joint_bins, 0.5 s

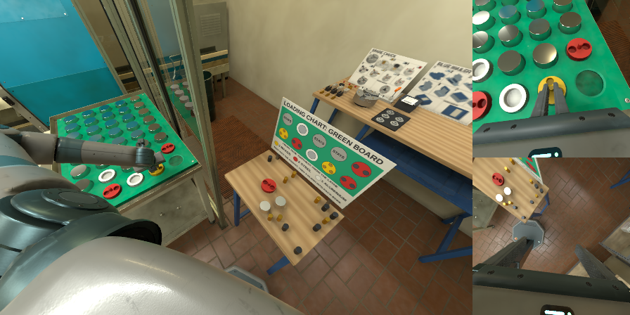R joints 130 75 -95 139 -57 104 -113, 332 -360 484, 0 0 -100, 0 -100 0, 128. L joints 27 84 -71 112 25 -62 116, 416 652 60, 29 47 -83, 85 -53 0, 13. Torso joints 942. Base. Head 25 50. Camera 123 32 763, 58 27 -77, 42 -91 0

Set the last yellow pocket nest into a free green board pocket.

128 128 128 128 128 128 128 255 128 127 128 128 127 126 128 55 128 128 128 128 128 128
